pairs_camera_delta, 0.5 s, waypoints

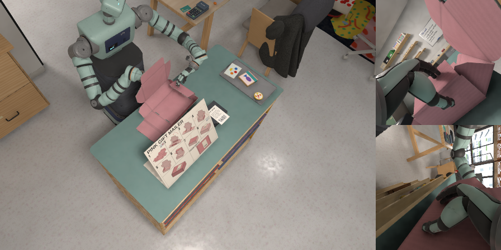R -205 -247 1619, 35 63 70, 52 -75 42, 59, tips 13 4 105, 18 75 105, 3 75 105. L -43 -257 1627, -36 76 55, 49 -35 80, 60, tips 13 -3 104, 18 -75 105, 3 -77 105. Base. Camera 2239, 5 -46 -89

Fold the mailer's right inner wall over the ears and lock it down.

R: position x=-61 y=+8 z=-8 rotation rx=+2.5 ry=+1.0 rz=+1.3 grip=-16 thumb thumb_x=+0 thumb_y=+9 thumb_z=+0 index index_x=+0 index_y=-8 index_z=+0 middle middle_x=+0 middle_y=-10 middle_z=+0 | L: position x=+19 y=-25 z=+4 rotation rx=+0.2 ry=+0.1 rz=+0.0 grip=-1 thumb thumb_x=+0 thumb_y=-1 thumb_z=+0 index index_x=+0 index_y=+0 index_z=+0 middle middle_x=+0 middle_y=+3 middle_z=+1 | base forward=+0 left=+0 turn_left=+0.0
